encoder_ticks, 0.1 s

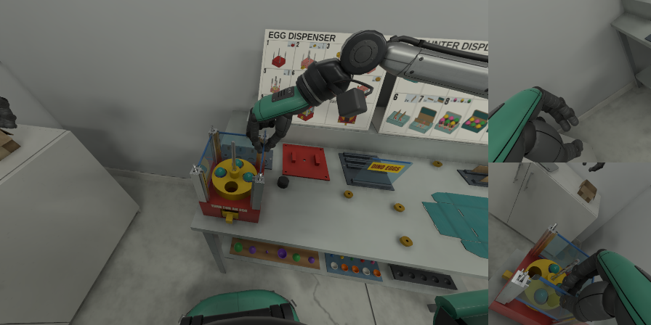R joints 105 63 -90 122 108 -56 -17, 415 -87 1030, 2 5 -100, 29 96 5, 0, tips 15 41 124, 23 54 125, 8 54 125, -10 43 56, -22 42 51. L joints 72 96 -48 106 100 -69 -3, 456 433 1086, 0 -1 -100, -97 26 0, 19, tips 15 -30 124, 23 -64 125, 6 -64 126, -10 -40 66, -22 -39 60. Torso joints 247. Base. Head -6 41. Camera 136 -9 1297, 66 -8 -75, -11 -99 1
3247,2761,1029,3433,3276,1412,1858,0,15,41,124,23,54,125,8,54,125,-10,43,56,-22,42,51,2866,3141,1506,3256,3185,1263,2015,19,15,-30,124,23,-64,125,6,-64,126,-10,-40,66,-22,-39,60,247,0,0,2048,1979,2519

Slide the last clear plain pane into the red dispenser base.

3215,2766,1013,3444,3241,1443,1855,0,17,60,116,21,44,121,6,44,120,-10,44,55,-21,41,51,2866,3141,1506,3256,3185,1263,2015,19,15,-30,124,23,-64,125,6,-64,126,-10,-40,66,-21,-39,60,247,0,0,2048,1980,2519
